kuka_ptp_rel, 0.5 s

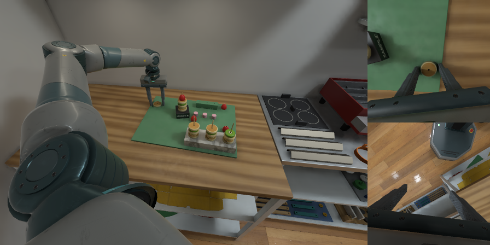R joints 84 47 -57 126 -76 115 -99, 463 -241 239, 0 0 -100, 0 100 0, 128. L joints 105 80 -122 80 -84 74 -135, 498 701 23, 0 0 -100, -73 69 0, 59. Torso joints 670. Base. Head 47 44. Camera 111 62 579, 49 53 -70, 73 -68 0

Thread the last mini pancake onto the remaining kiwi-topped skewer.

L: PTP_REL {A1 1.19, A2 0.25, A3 0.71, A4 0.87, A5 -0.42, A6 1.90, A7 0.74}
L: GRIP(44.8)
